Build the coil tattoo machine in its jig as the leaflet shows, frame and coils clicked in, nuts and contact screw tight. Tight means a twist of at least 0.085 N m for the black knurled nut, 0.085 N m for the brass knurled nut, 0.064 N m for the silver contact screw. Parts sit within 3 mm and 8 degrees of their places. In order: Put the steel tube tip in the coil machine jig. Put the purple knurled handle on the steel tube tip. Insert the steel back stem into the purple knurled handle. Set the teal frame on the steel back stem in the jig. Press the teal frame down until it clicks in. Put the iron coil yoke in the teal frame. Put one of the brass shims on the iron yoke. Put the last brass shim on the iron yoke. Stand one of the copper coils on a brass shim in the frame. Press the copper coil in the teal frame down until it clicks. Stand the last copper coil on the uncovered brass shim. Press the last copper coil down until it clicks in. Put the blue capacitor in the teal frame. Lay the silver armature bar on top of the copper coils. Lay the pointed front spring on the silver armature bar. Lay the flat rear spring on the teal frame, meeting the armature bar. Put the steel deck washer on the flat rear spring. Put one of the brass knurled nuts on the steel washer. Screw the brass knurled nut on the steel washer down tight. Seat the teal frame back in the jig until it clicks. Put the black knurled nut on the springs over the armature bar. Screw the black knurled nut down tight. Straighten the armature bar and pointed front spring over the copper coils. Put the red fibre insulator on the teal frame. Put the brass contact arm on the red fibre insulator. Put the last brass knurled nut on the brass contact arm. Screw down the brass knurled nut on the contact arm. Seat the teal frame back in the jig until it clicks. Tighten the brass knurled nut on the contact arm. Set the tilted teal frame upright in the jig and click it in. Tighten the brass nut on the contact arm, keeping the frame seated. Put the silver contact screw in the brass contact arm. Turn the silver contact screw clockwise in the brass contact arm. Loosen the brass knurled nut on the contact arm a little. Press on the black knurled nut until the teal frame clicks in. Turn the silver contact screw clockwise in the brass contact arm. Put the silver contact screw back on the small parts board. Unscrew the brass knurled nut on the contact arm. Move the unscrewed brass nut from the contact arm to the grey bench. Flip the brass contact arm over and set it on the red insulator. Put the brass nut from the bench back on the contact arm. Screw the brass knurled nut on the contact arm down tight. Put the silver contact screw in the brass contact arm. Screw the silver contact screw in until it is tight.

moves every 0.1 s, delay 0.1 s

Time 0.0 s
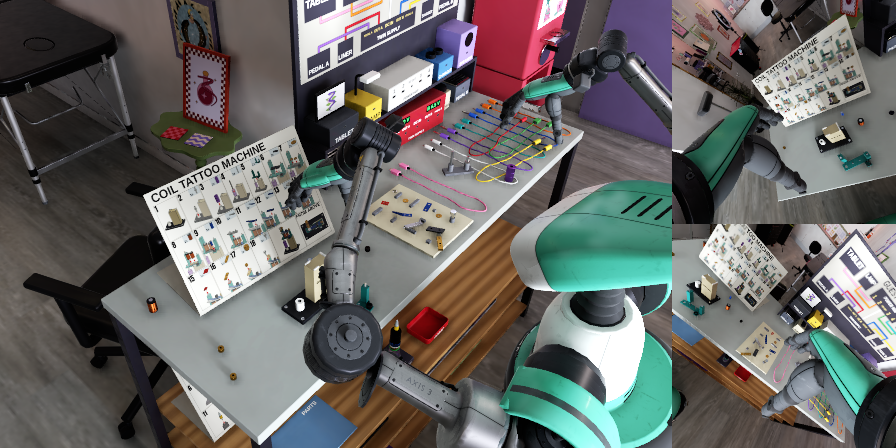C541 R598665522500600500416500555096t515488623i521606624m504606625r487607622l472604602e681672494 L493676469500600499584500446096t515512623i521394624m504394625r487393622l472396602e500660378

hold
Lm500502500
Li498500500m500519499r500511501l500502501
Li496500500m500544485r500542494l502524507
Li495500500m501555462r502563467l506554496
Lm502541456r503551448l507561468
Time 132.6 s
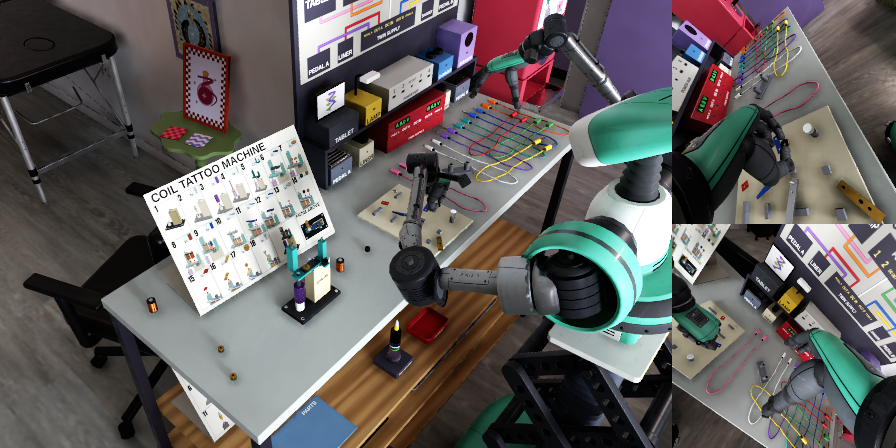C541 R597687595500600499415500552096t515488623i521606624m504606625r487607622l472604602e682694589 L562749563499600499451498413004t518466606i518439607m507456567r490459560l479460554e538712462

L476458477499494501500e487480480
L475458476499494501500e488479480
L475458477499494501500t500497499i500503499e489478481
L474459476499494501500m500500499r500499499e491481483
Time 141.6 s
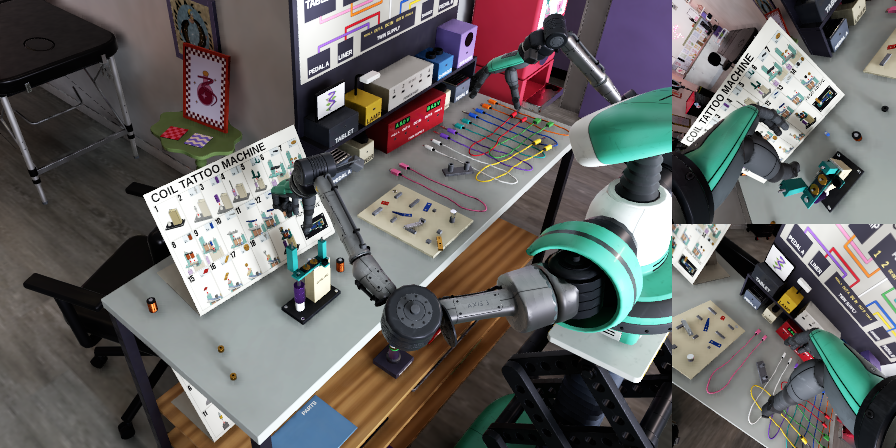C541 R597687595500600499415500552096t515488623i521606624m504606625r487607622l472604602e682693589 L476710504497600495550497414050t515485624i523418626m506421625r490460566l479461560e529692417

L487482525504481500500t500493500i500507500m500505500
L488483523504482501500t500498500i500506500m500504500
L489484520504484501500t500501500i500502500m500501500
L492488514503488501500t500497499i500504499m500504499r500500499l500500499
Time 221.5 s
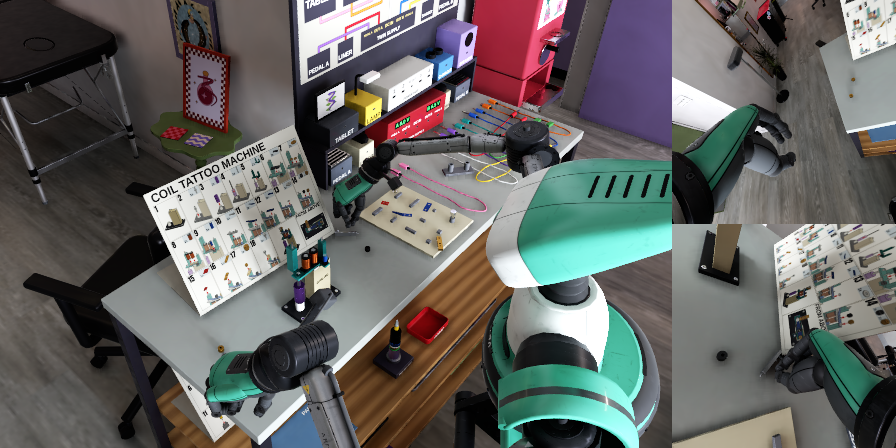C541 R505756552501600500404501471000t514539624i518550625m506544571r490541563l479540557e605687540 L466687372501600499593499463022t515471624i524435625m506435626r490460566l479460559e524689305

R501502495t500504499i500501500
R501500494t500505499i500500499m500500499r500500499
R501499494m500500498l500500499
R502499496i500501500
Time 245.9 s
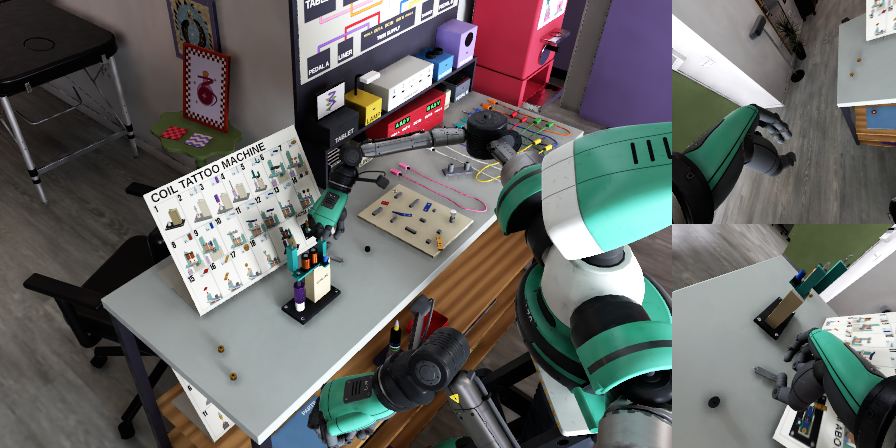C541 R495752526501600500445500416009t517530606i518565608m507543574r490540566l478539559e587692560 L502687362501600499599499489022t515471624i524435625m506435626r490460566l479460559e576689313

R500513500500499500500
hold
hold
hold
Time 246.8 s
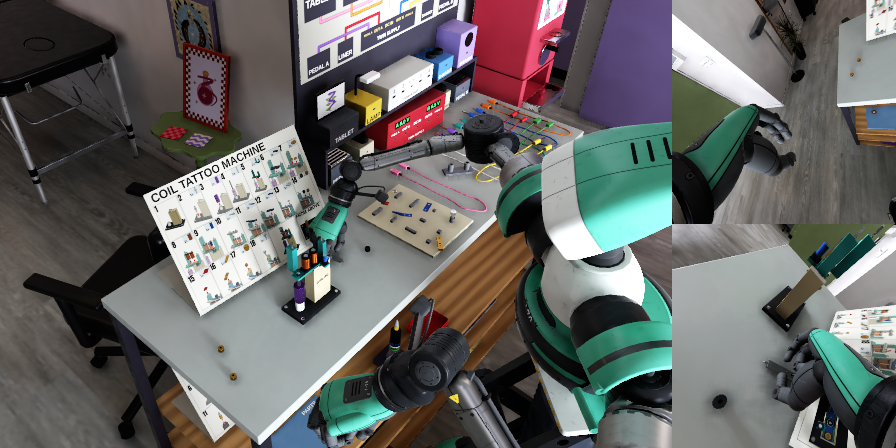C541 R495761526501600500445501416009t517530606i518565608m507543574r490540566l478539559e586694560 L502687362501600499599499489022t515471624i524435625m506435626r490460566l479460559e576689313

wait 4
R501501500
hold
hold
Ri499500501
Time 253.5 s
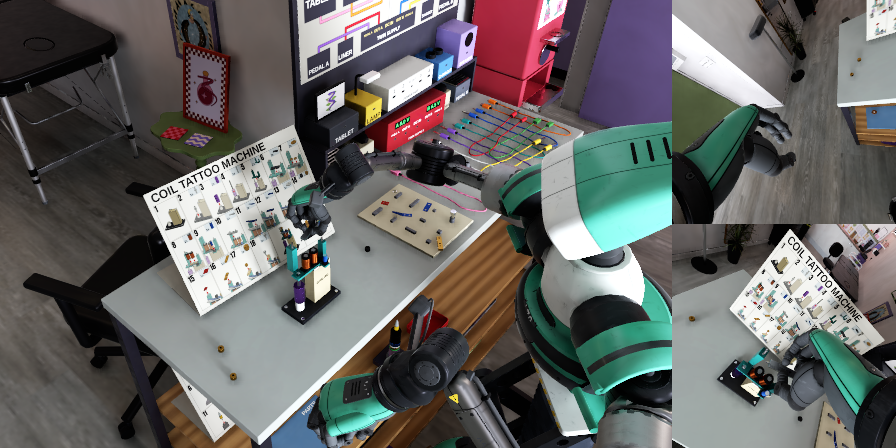C541 R482711491502600495417504556001t517534607i519557608m507544564r490542557l478541552e552698541 L502688362501600499599499489022t515471624i524435625m506435626r490460566l479460559e576689313

R496516488500511499500e491494491
R497524491500506499500e497495497
R498526497e503495504
R500518500e504495505
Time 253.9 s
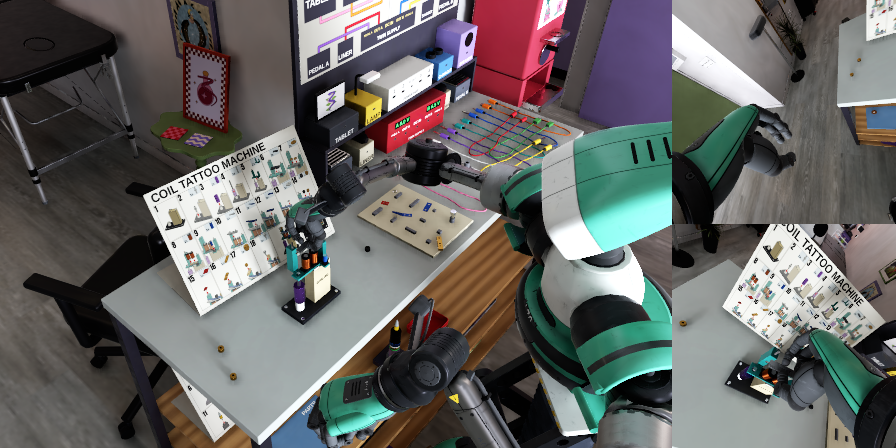C541 R481718487502600495426505567001t517534607i519557608m507544564r490542557l478541552e548695537 L502687362501600499599499489022t515471624i524435625m506435626r490460566l479460559e576689313

R501507501
hold
hold
hold
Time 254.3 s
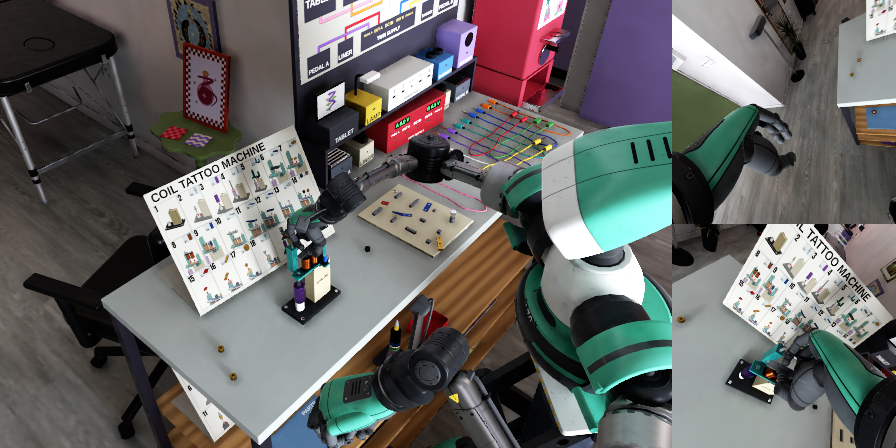C541 R481721487502600495426505567001t517534607i519557608m507544564r490542557l478541552e549694539 L502687362501600499599499489022t515471624i524435625m506435626r490460566l479460559e576689313

hold
R500500500500501501500
hold
R500500500500501501500
R500500500
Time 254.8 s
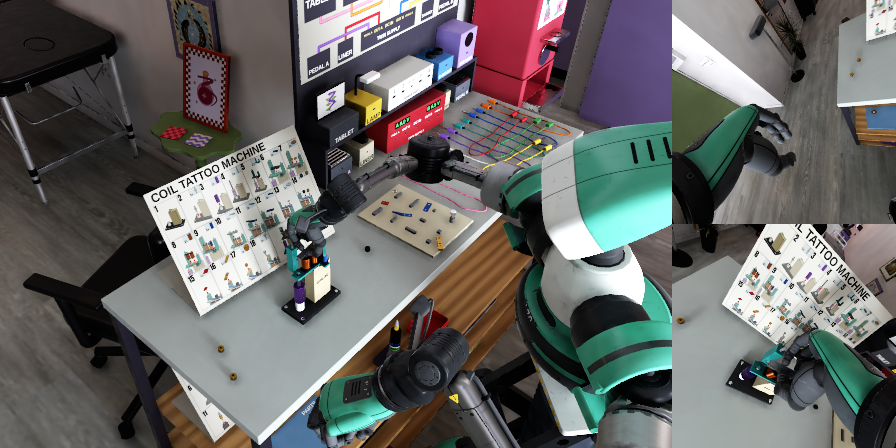C541 R481721487501600495426504567001t517534607i519557608m507544564r490542557l478541552e549694539 L502687362501600499599499489022t515471624i524435625m506435626r490460566l479460559e576689313

R500501500501501501500
hold
R501501499500501501500
hold
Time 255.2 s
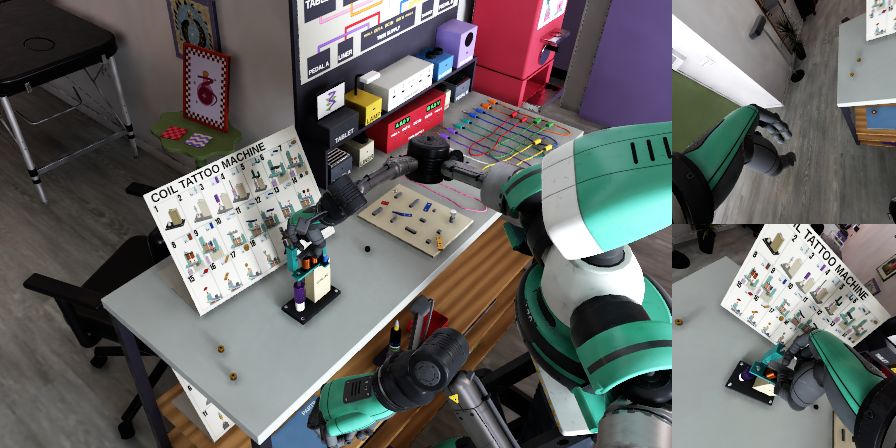C541 R481722487499600495427503568001t517534607i519557608m507544564r490542557l478541552e549695539 L502687362501600499599499489022t515471624i524435625m506435626r490460566l479460559e576689313

R500500500500501501500
R500500501
R500501500500501501500
hold
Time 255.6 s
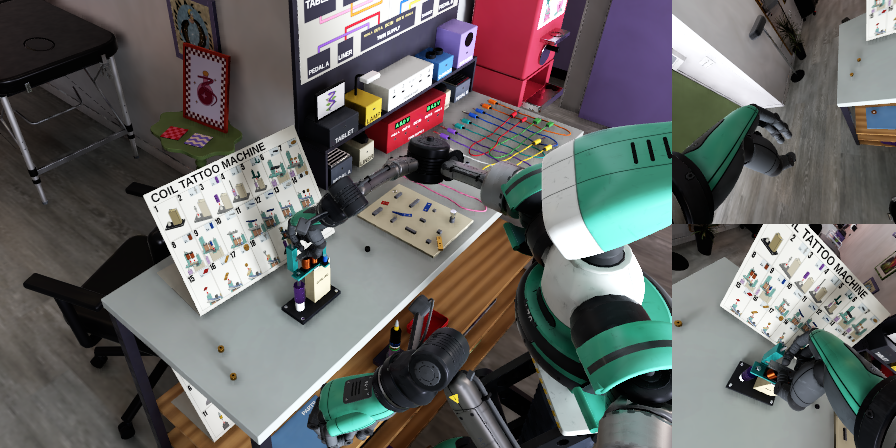C541 R481722487498600495428502569001t517534607i519557608m507544564r490542557l478541552e549695539 L502687362501600499599499489022t515471624i524435625m506435626r490460566l479460559e576689313

R500500500500500501500
R501500500500500501500
hold
hold
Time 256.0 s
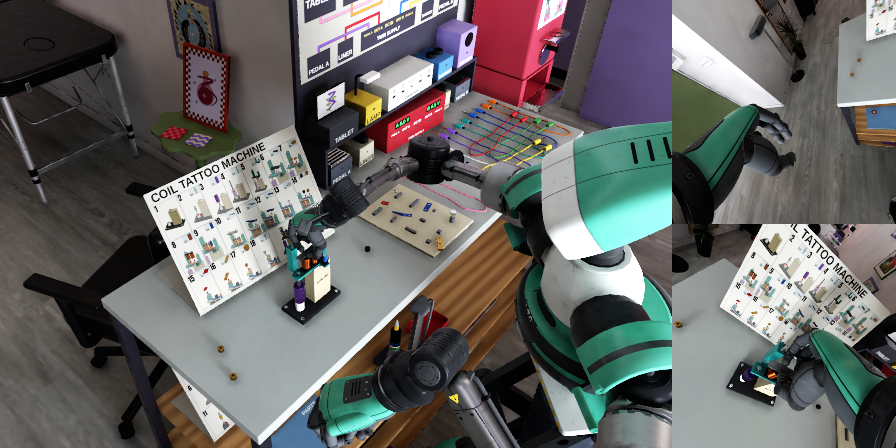C541 R481723487497600495428501569001t517534607i519557608m507544564r490542557l478541552e549695539 L502687362501600499599499489022t515471624i524435625m506435626r490460566l479460559e576689313

hold
hold
R499500500
hold
R500500500
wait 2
Rt500503498i500497499
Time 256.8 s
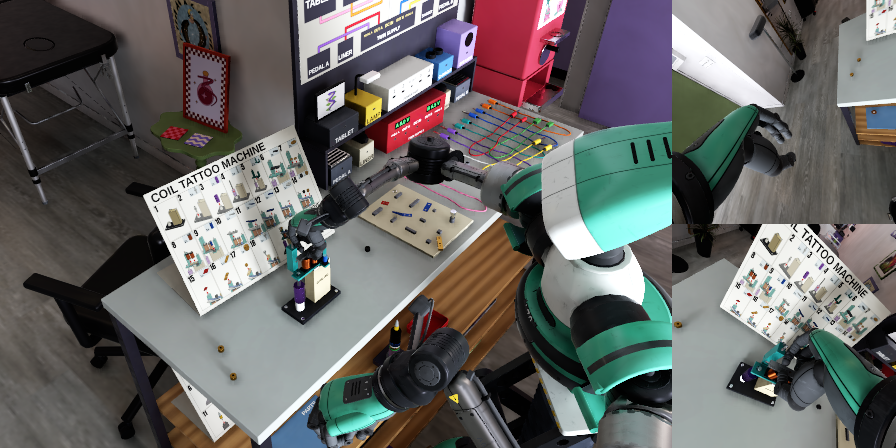C541 R481723487497600495428501569001t517534607i519557608m507544564r490542557l478541552e549695539 L502687362501600499599499489022t515471624i524435625m506435626r490460566l479460559e576689313

Rt500501500i500499500
Rt500499500i500501500
Rt500498500i500502500
Rt500498500
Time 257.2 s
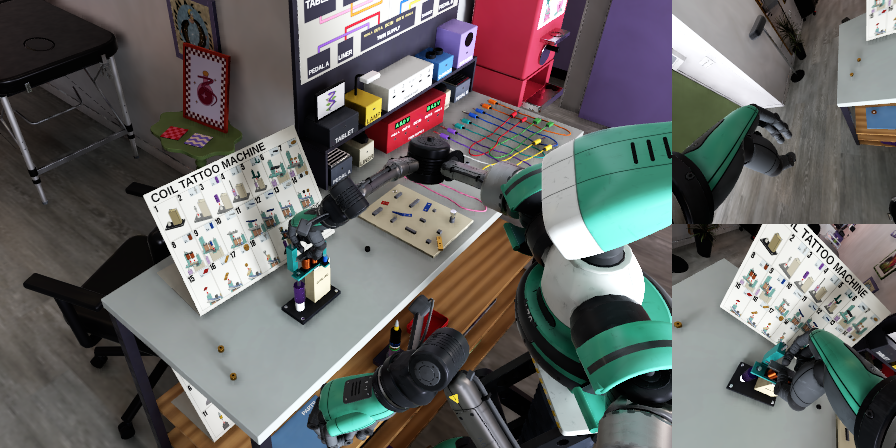C541 R481723487497600495428501569002t517534607i519557608m507544564r490542557l478541552e549695539 L502687362501600499599499489022t515471624i524435625m506435626r490460566l479460559e576689313

Rt500499500i500503500m500499504r500500502l500498502
Rt500501500m500500506r500500504l500499503
R500495500m500500506r500498506l500500504
R500489500m500500506l501500503
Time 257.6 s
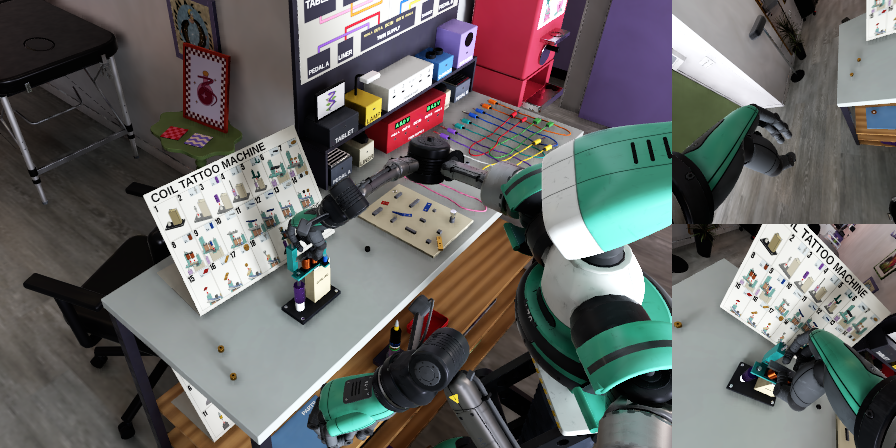C541 R481723487497600495428501569004t517533607i519560608m507544569r490542560l478540555e549695539 L502687362501600499599499489022t515471624i524435625m506435626r490460566l479460559e576689313

R500481500i499500500r500500502
R501475500r500500502l500500502e497485499
R501472500l500500502e497480499
R500473500m499500501e498479499
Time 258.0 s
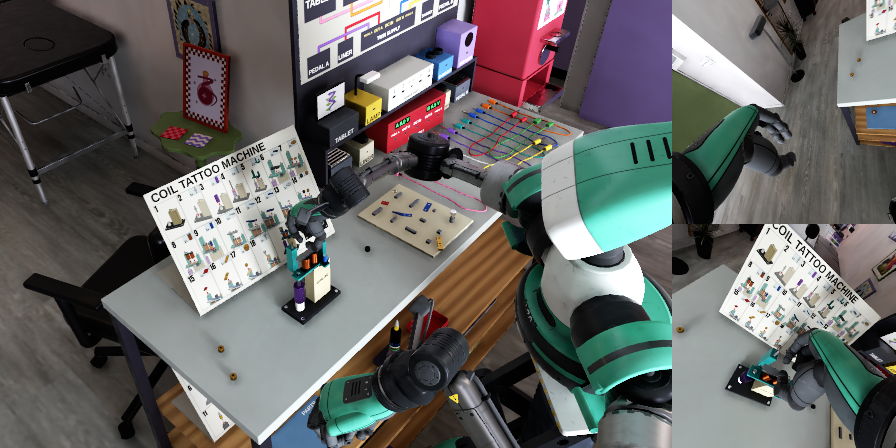C541 R481713487497600495428501570003t517534607i518561608m507543573r490541565l478540558e548690539 L502688362501600499599499489022t515471624i524435625m506435626r490460566l479460559e576689313

R500483500r500499501e499487499
R500493500m500500501l501499501
hold
hold
R500509499501501500500t500497500i500503500e500498500
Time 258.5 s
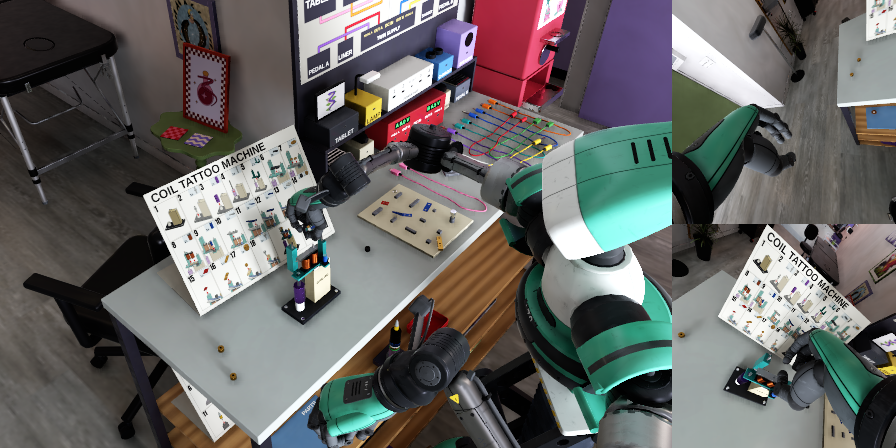C541 R481709487497600495428501570003t517534607i518561608m506543574r490540566l479539559e548687538 L502687362501600499599499489022t515471624i524435625m506435626r490460566l479460559e576689313

R500518499502501499500t500496500i500504500e500498500
R501523499503501498500
R500522500503501498500
R500520500502501498500
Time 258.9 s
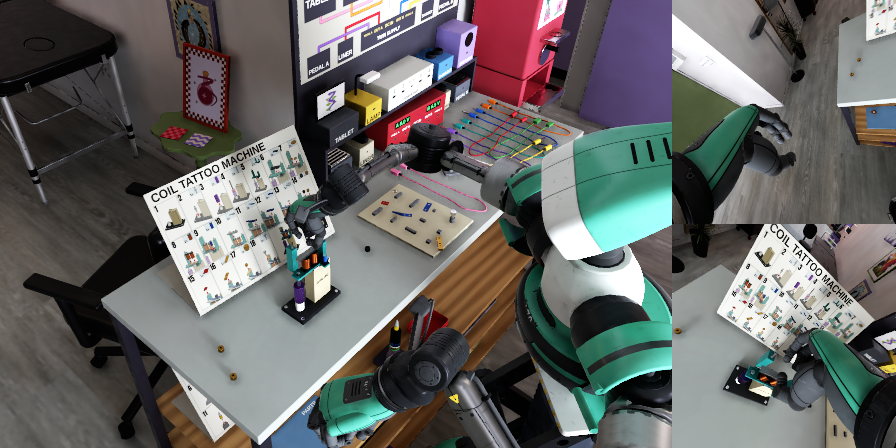C541 R481715487498600498429500570008t517530607i518564608m507543574r490540566l479539559e548687539 L502688362501600499599499489022t515471624i524435625m506435626r490460566l479460559e576689313

R500515500
R500512499
R500510500
R500506500
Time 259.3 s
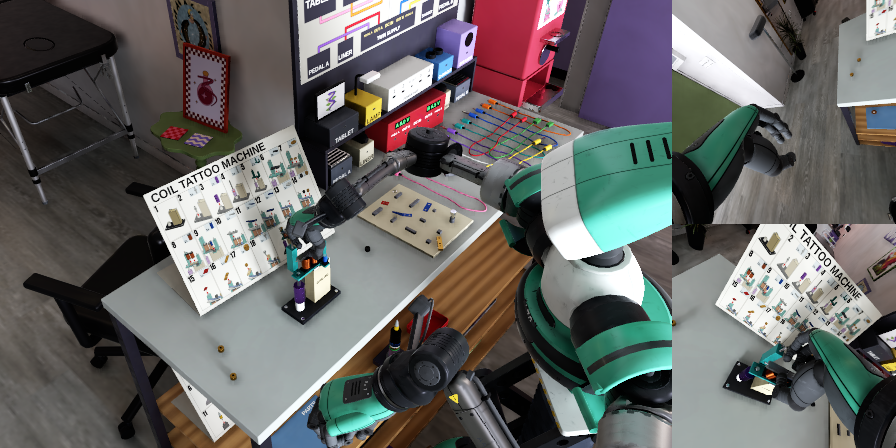C541 R481722487500600499430500571009t517530607i518564608m507543574r490540566l479539559e548689538 L502687362501600499599499489022t515471624i524435625m506435626r490460566l479460559e576689313

hold
hold
Rt500503500i500497500
Rt500505500i500495500
Ri500495500
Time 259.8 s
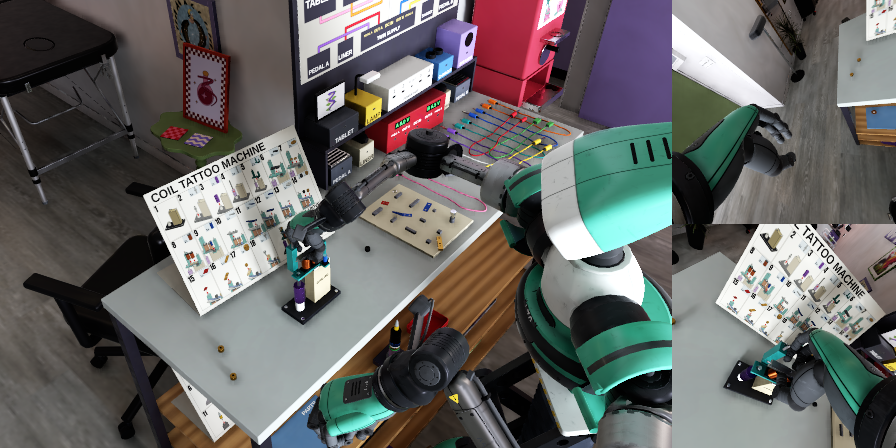C541 R481723487500600499430500571007t517531607i518563608m507543574r490540566l479539559e548690538 L502687362501600499599499489022t515471624i524435625m506435626r490460566l479460559e576689313

Ri500495500
Ri501495500
Rt500501500i501495500
Rt500499499i500499499
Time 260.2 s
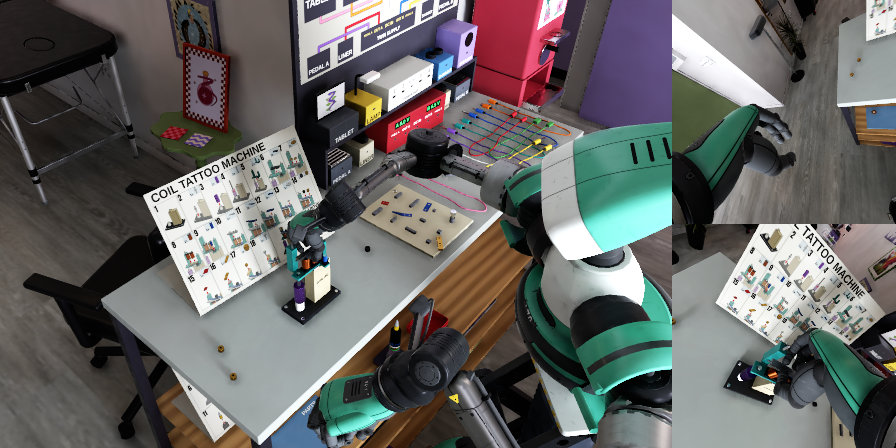C541 R481723487500600499430500571001t517534607i518558608m507543574r490540566l479539559e548690538 L502687362501600499599499489022t515471624i524435625m506435626r490460566l479460559e576689313

Rt500501498i500498498m500500497r500501498l500500498
Rr500500497
Rt501503499i501497499m500500497l501500497
Rm500500497r500500497
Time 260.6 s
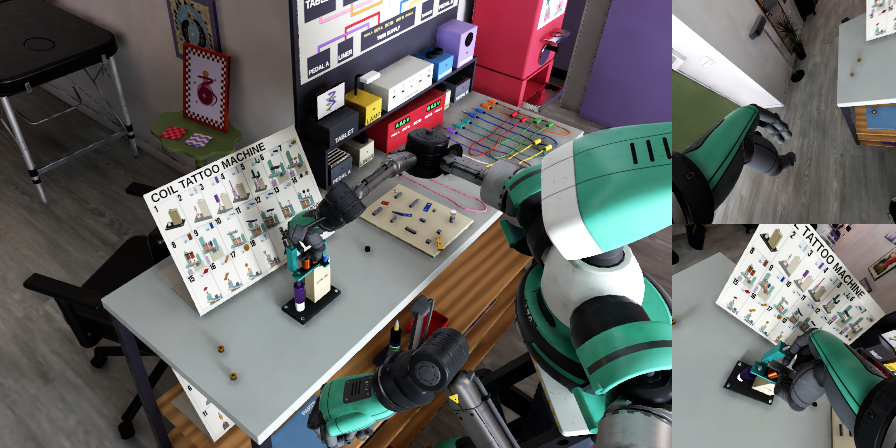C541 R481723487500600499430500571001t517534606i518557608m507544572r490540564l478539558e548690538 L502687362501600499599499489022t515471624i524435625m506435626r490460566l479460559e576689313

R501500501m500500497r500500497l501501498
Rm500500497l500501498e501496501
R500500501500499500500m500500497r500501498
hold
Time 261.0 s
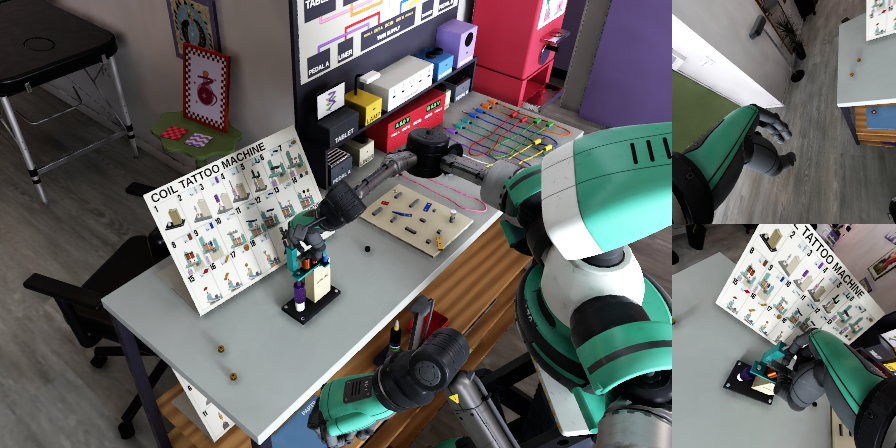C541 R481723487500600499429500571001t518534606i519557608m507544569r490540561l479540555e548689538 L502687362501600499599499489022t515471624i524435625m506435626r490460566l479460559e576689313

hold
R501500501
Rr500501499l500500499
hold
hold
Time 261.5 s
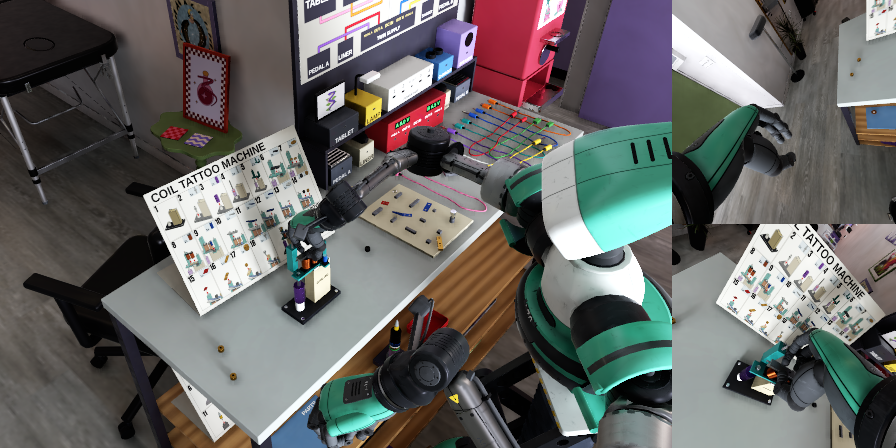C541 R481723487500600499429500570001t518534606i519557608m507544567r490541560l478540554e548689539 L502687362501600499599499489022t515471624i524435625m506435626r490460566l479460559e576689313

R500500500500499500500
hold
R500500501500498500500
hold
R500500501500498500500
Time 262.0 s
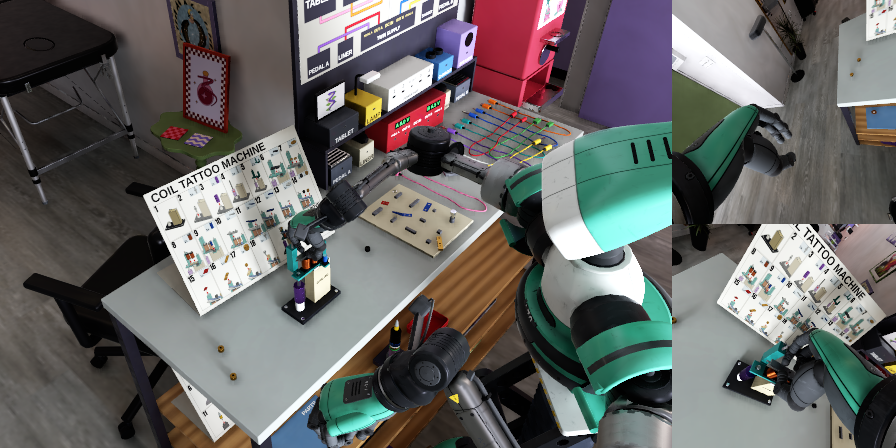C541 R481723487500600499428500569001t518534606i519557608m507544567r490542559l478540554e549689539 L502687362501600499599499489022t515471624i524435625m506435626r490460566l479460559e576689313

hold
R500500500500499500500
R500500500500499500500
hold
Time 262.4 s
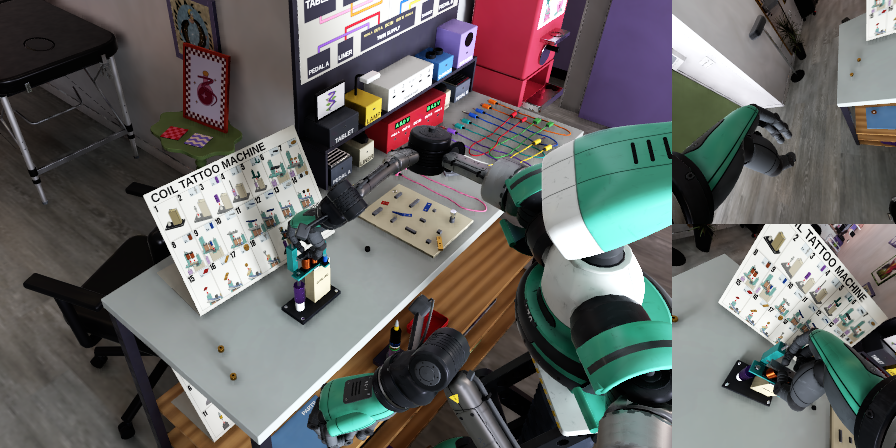C541 R481723488500600499427500568001t518534606i519557608m507544567r490542559l478540554e549689540 L502687362501600499599499489022t515471624i524435625m506435626r490460566l479460559e576689313

hold
hold
Rt500501499i500498499
Rt501500500i500499500
Rt500499500i500501500
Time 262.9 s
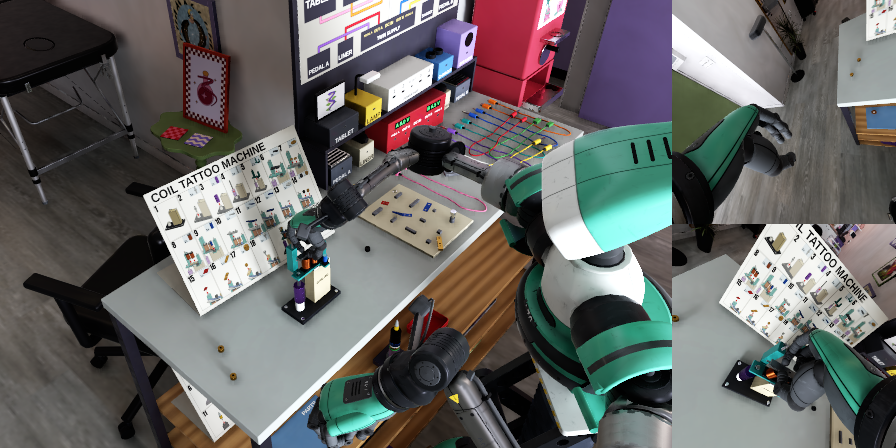C541 R481723488500600499426500567001t518534606i519557608m507544567r490542559l478540554e549689540 L502687362501600499599499489022t515471624i524435625m506435626r490460566l479460559e576689313

Rt500498500i500502500
Rt500497501i500503500
Rt500497500i500505500m500500502r500500501l500500501
Rt499499500i499504500m500500504r500500502l500500503
Rm500500506
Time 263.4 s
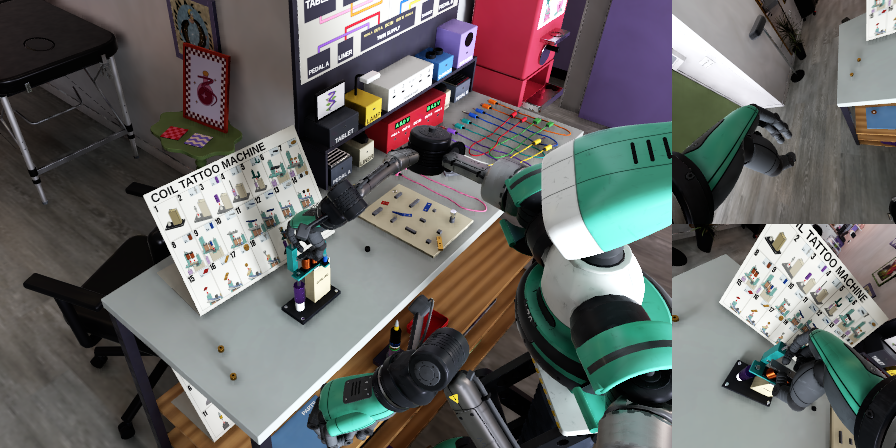C541 R481723488500600499426500567007t518531607i519561608m507543568r490542560l478540554e549689540 L502687362501600499599499489022t515471624i524435625m506435626r490460566l479460559e576689313

R501497500r500500502l500500503
R501492500m500500503r500500502
R500484500r500500502l500500502
R500478500m500500501r500500502
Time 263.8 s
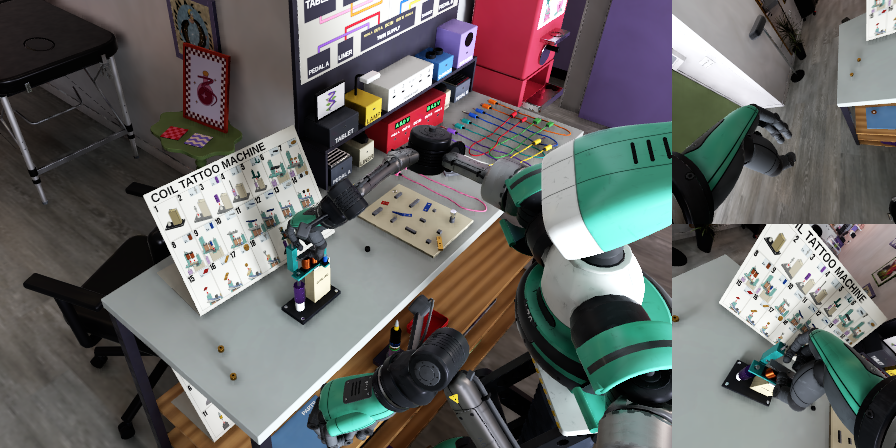C541 R481721488500600500426500567007t517531606i518563608m507543573r490542563l478540558e549688540 L502687362501600499599499489022t515471624i524435625m506435626r490460566l479460559e576689313

R500474500r500500502
R500472500l501499501
R500478500r500499501
R500488500r500499501
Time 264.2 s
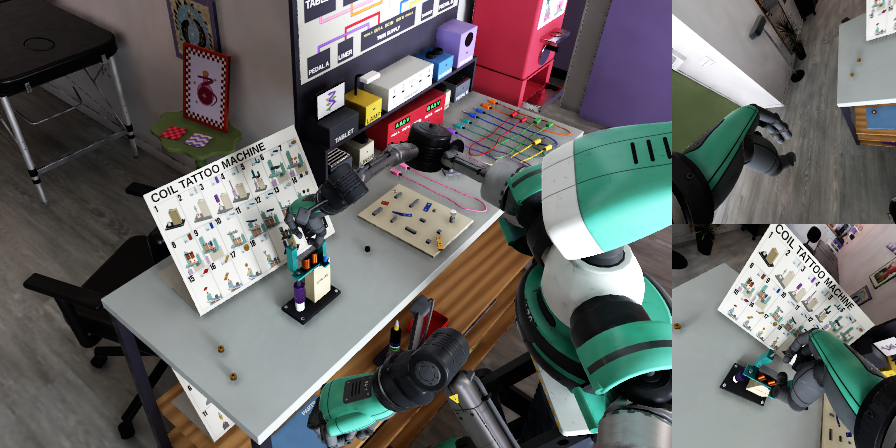C541 R481712488500600500426500567007t517531606i518563608m507543574r490541565l478540559e548685539 L502687362501600499599499489022t515471624i524435625m506435626r490460566l479460559e576689313

hold
hold
Rr500500501
R501500501t500498500i499502500
R504500507500501500500e506493506
